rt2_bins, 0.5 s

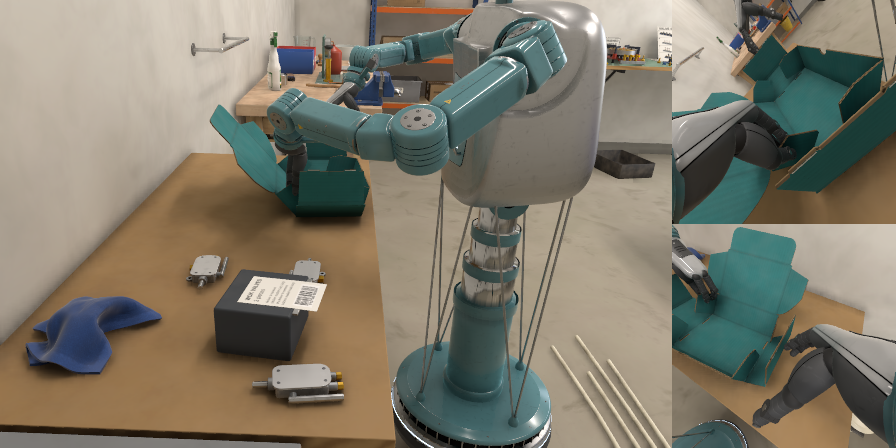R 401 -180 975, -25 47 -84, 97 13 -22, 96, tips 15 -11 123, 21 106 124, 4 106 126. L 510 144 919, 4 0 -100, -6 100 0, 0, tips 15 -41 124, 20 -52 125, 2 -52 125. Base. Camera 415 1293 1331, 0 -92 -40, -100 -1 2

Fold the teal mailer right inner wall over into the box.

0 126 161 135 96 125 127 0 128 128 128 128 128 128 128 128 128 108 123 124 132 74 127 255 128 128 128 128 128 128 128 128 128 128 128 128
